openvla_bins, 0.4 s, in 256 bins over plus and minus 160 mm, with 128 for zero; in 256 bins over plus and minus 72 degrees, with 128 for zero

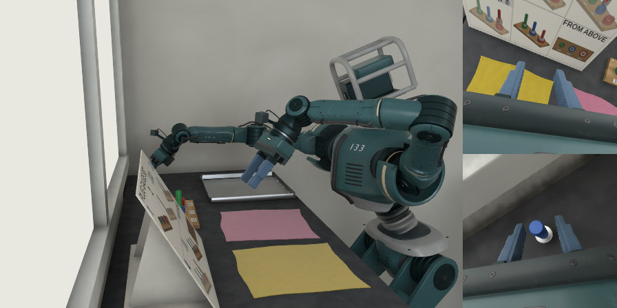R -323 71 1860, -65 71 27, 20 -19 96, 46. L 45 63 1163, -60 80 -4, -32 -19 93, 46. Base. Camera 1357, -1 -98 -20

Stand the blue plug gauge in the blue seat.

125 131 130 128 128 128 107 128 128 128 128 128 128 106 128 128 128
